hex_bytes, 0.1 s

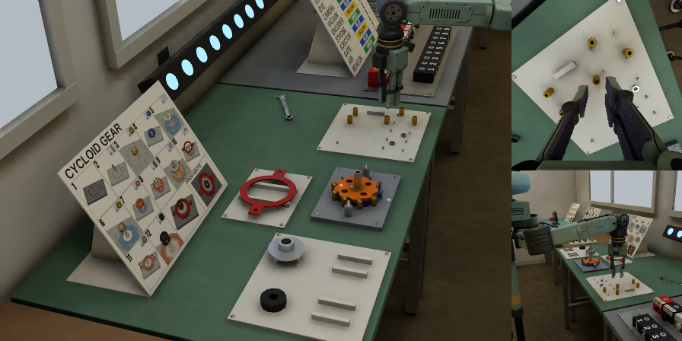R 304 835 1722, 0 100 0, 60 0 -80, 24. Base. Camera 912, -3 52 86, 100 6 0

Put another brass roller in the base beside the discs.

8007F5864800800800CBB800800800
